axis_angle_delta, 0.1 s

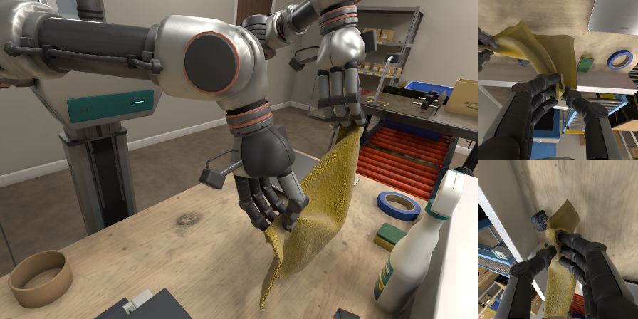R 782 -50 197, 38 16 -91, -93 7 -37, 4, tips 0 -11 146, 23 8 147, 0 10 147, -23 7 147. L 781 139 321, 38 1 -93, 0 100 1, 4, tips 0 12 145, 23 -6 146, 0 -10 147, -23 -7 146. Camera 912 -320 445, -56 68 -46, 74 67 8

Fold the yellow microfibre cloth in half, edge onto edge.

right position: 0.0 -1.2 0.5; rotation: -0.23 0.96 0.18 0.1; gripper: 0.0; thumb: 0.0 0.3 -0.1; index: 0.0 0.0 -0.1; middle: 0.0 -0.3 0.0; ring: 0.0 -0.1 -0.1
left position: -0.2 -0.5 -0.9; rotation: -0.88 0.48 -0.02 0.5; gripper: 0.0; thumb: 0.0 -0.2 -0.1; index: 0.0 0.0 0.0; middle: 0.0 0.3 -0.1; ring: 0.0 0.1 0.0
